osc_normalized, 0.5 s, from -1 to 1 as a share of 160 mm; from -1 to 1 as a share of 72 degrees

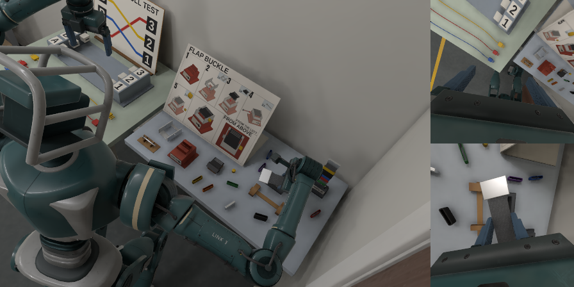R 337 -568 90, 31 13 -94, 95 -9 30, 37. L 434 145 361, 0 0 -100, 0 -100 0, 110. Base. Camera -277 -399 1011, 60 9 -80, 28 -95 11

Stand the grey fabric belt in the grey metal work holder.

[0.000, 0.056, 0.144, -0.344, -0.236, 0.279, 0.98, 0.000, 0.000, 0.000, 0.000, 0.000, 0.000, -1.00, 0.000, 0.000, 0.000]
